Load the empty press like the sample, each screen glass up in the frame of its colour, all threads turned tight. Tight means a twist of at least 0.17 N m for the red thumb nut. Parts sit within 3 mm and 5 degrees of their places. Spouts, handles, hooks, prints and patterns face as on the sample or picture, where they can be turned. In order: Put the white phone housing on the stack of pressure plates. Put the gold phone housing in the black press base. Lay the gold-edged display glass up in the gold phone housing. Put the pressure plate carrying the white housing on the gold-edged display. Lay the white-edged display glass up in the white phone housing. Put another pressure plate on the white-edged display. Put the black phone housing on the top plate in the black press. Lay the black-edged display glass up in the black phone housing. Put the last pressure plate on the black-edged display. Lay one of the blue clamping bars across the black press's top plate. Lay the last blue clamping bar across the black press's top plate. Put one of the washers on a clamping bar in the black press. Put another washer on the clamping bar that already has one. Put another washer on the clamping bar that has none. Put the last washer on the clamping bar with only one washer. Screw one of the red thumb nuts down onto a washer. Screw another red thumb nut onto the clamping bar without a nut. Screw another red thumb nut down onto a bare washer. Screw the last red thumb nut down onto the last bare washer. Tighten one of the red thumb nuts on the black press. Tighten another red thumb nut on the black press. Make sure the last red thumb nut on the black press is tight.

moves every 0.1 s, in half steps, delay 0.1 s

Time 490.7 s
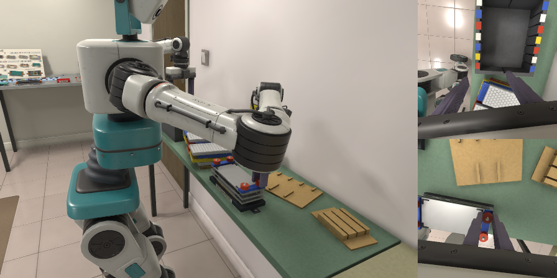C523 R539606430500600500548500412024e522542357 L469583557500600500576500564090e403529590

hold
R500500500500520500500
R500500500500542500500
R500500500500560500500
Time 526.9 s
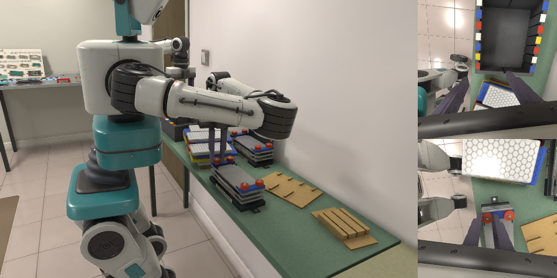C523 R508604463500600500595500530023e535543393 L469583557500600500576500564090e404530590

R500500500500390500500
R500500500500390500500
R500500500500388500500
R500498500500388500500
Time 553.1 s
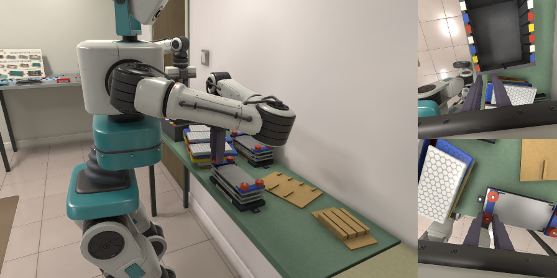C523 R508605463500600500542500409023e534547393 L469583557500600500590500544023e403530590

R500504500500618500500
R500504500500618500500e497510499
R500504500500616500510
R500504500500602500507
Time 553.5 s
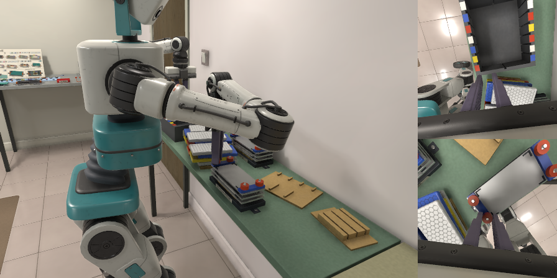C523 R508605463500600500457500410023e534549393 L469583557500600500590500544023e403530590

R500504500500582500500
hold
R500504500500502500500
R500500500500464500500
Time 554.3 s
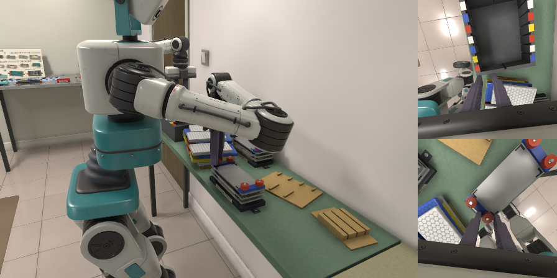C523 R508605463500600499465499406030e533550393 L469583557500600500590500544023e403530590

R500500500501384502500
R500500500500384500500
R500500500500384500500
R500500500502384499500
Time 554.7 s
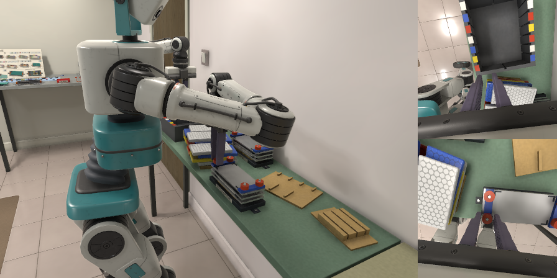C523 R508605463500600499549499413030e534547393 L469583557500600500590500544023e403530590

R500498500502384499500
R500498500500384500500
R500500500500384500500
R500500500500384500500e503482497
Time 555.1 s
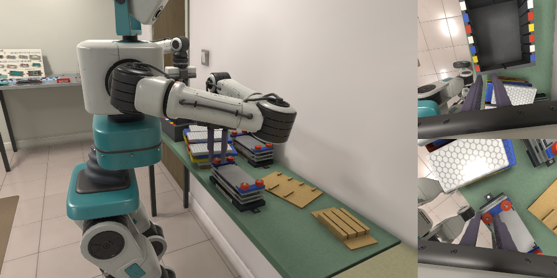C523 R508605463501600500598499481030e535545393 L469583557500600500590500544023e403530590

R500500500500384500500
R500500500500384500500
R500500500500384500500
R498500501500384500500
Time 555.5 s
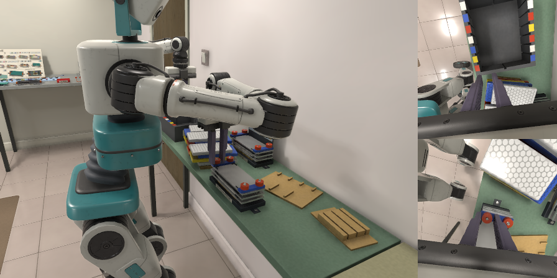C523 R508605463501600501578499563030e535542393 L469583557500600500590500544023e403530590

R498500501500384500500
R500500500500384500500
R502500499500384500500
R500500500500384500500
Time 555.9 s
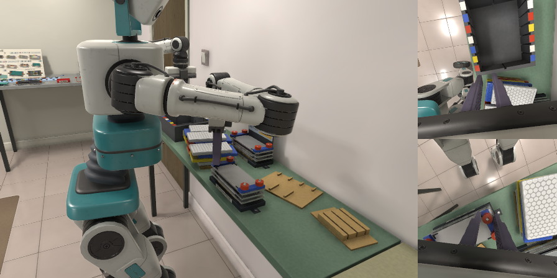C523 R508605463500600501502499600030e535540392 L469583557500600500590500544023e403530590

R500500500500384500500
R500500500500384500500
R500500500500384500500
R500500500500384500500
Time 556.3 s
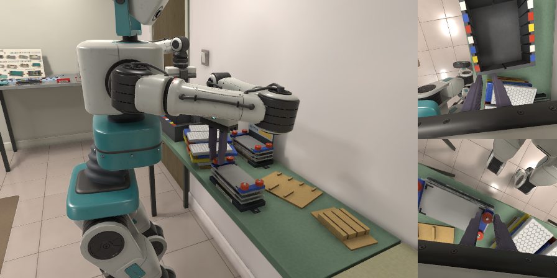C523 R508605463499600501425499566030e535539392 L469583557500600500590500544023e403530590

R500500500499386498500
R500500500499400498500e503486501
R500498500500420500489
R500500500500450500500
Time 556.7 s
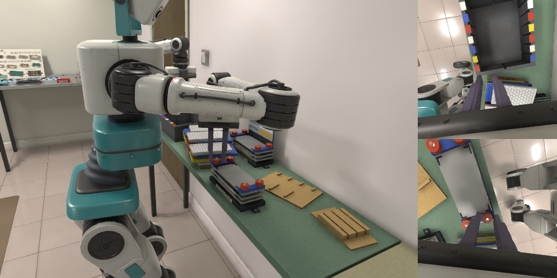C523 R508605463499600500400499493030e535537392 L469583557500600500590500544023e403530590

R500500500500478500500
R500500500500492500500
hold
hold
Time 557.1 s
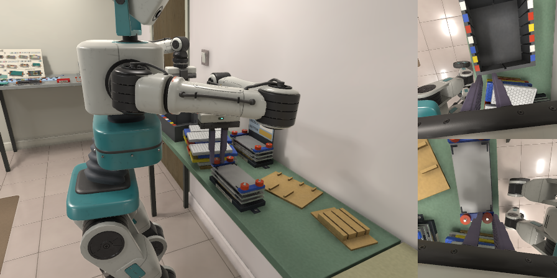C523 R508605463499600500403499476024e536537392 L469583557500600500590500544023e403530590

R500500500500502500494
hold
R500500500500500500500
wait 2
R500500500500532500500
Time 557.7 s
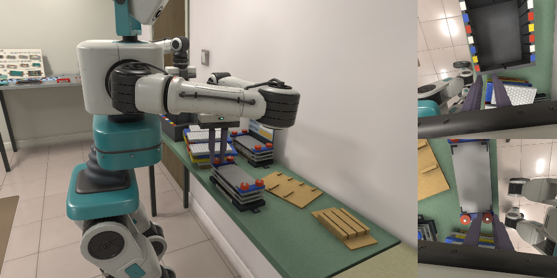C523 R508605463499600500403499477024e535537392 L469583557500600500590500544023e403530590

R500500500500568500500
R500500500500594500500
R500500500500608500500
R500500500500616500500
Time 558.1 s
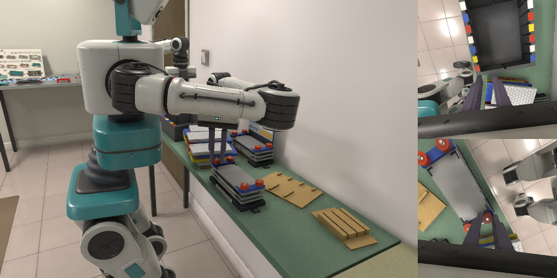C523 R508605463500600501405499530024e535538392 L469583557500600500590500544023e403530590

R500500500500618500500
R500500500500618500500
R500500500500618500500
R500500500500618500500e499500504
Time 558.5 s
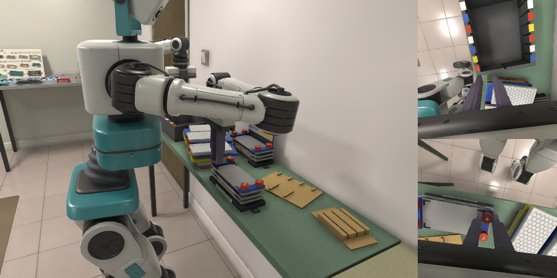C523 R508605463500600501462499593024e535540392 L469583557500600500590500544023e403530590

R500500500500618500500
R500500500500618500500
R500500500500618500500
R500500500500618500500
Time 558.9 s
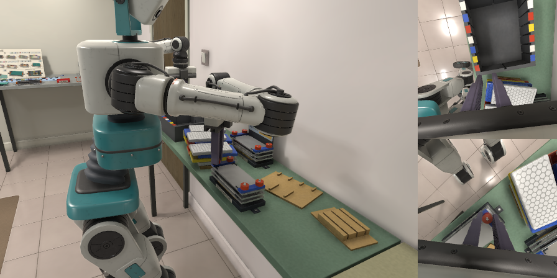C523 R508605463501600501548499588024e535541393 L469583557500600500590500544023e403530590

R500500500500618500500
R500500500500618500500
R500500500500618500500
R500500500500618500500
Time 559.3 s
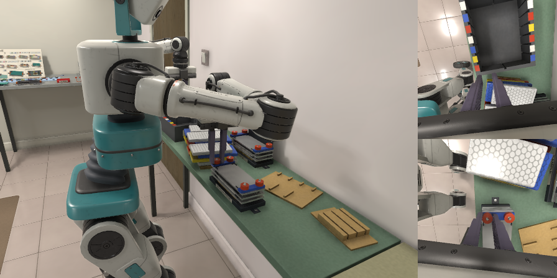C523 R508605463501600500598499519024e535543393 L469583557500600500590500544023e403530590

R500500500500618500500e501504496
R500500500500618500500
R500500500500618500500
R500500500500618500500
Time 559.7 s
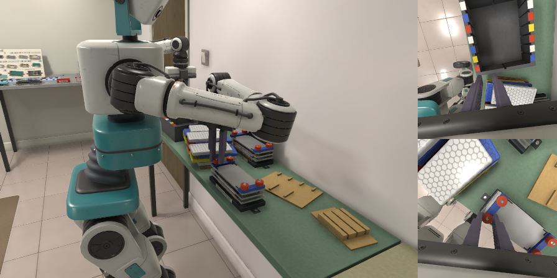C523 R508605463500600499577499436024e535545393 L469583557500600500590500544023e403530590

R500500500500618500500
R500500500500618500500
R500500500500618500500
R500500500500618500500
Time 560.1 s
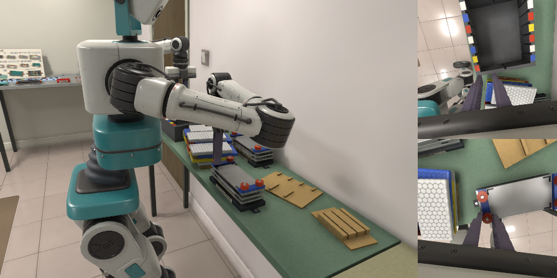C523 R508605463500600500499500400024e534548393 L469583557500600500590500544023e403530590

R500500500500616500510
R500500500500602500507
R500500500500580500500
R500500500500540500500
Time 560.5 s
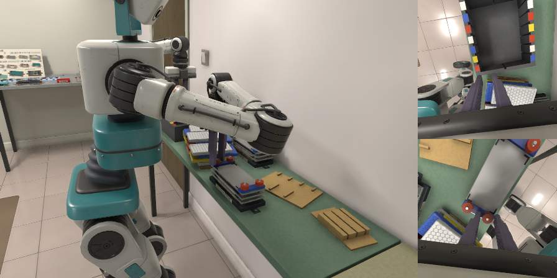C523 R508605463499600500428500431034e533551393 L469583557500600500590500544023e403530590

R498500501500500500500
R498500501500462500500
R500500500500434500500e504484499
R502500499500410500500
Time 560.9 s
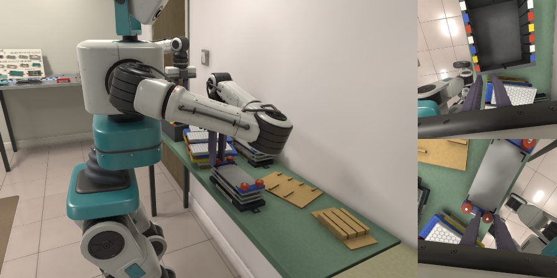C523 R508605463499600500434500425031e533551393 L469583557500600500590500544023e403530590

R502500499500392500500
R500500500500384500500
R500498500500384500500
R499500498500384500500
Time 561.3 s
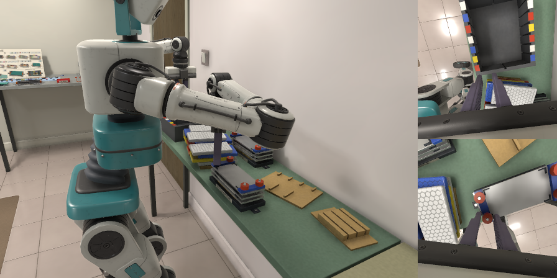C523 R508605463500600500508500400031e534548393 L469583557500600500590500544023e403530590

R500500500500384500500
R500500500500384500500
R500500500500384500500
R500500500501384502500
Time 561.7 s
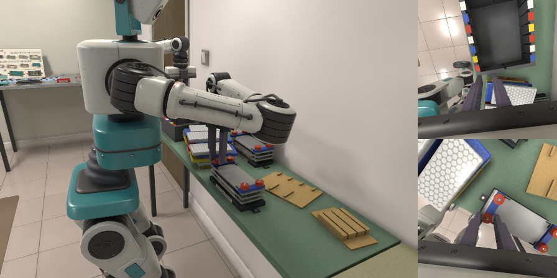C523 R508605463500600499581499442031e534546393 L469583557500600500590500544023e403530590

R500500500501384502500
R500500500500384500500
R500500500500384500500
R500500500500384500500
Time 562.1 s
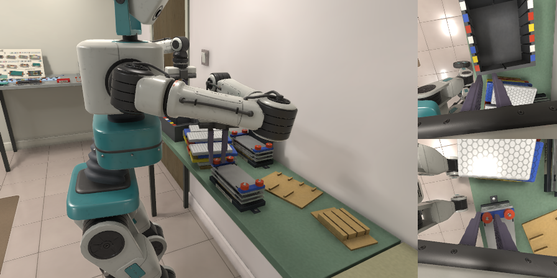C523 R508605463501600500597500524031e535544393 L469583557500600500590500544023e403530590

R500500500500384500500
R501500502500384500500
R501500502501384502500
R500500500501384502500e502486493
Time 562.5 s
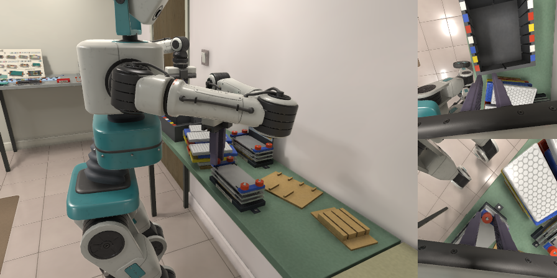C523 R508605463501600500544499590031e535542393 L469583557500600500590500544023e403530590

R499500498500384500500
R500498500500384500500
R498500501500384500500
R500500500500384500500
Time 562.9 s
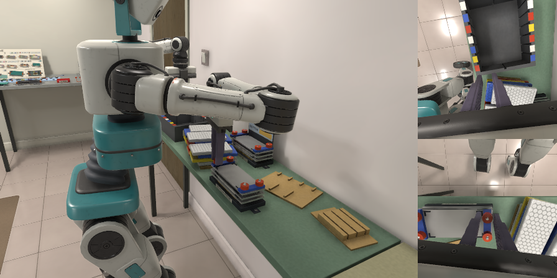C523 R508605463500600501459499591031e535539392 L469583557500600500590500544023e403530590

R500500500500384500500
R500500500500384500500
R500500500500386500500
R500500500500400500500
